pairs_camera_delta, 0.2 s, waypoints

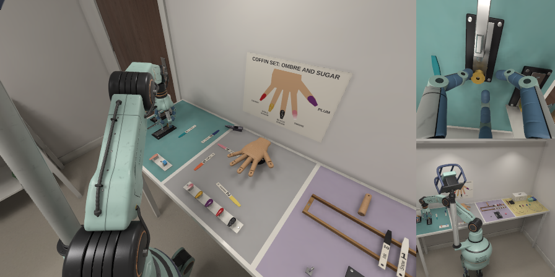R -208 -89 974, 7 75 65, -42 -57 70, 47, tips 0 -35 148, 26 15 147, -26 15 147. Base. Camera 1449, -6 -75 -66

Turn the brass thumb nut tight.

position x=-19 y=+2 z=-1 rotation rx=+0.1 ry=+0.2 rz=+0.4 grip=-4 thumb thumb_x=+0 thumb_y=+6 thumb_z=-1 index index_x=+0 index_y=+0 index_z=+0 middle middle_x=+1 middle_y=+0 middle_z=+0 | base forward=+0 left=+0 turn_left=+0.1
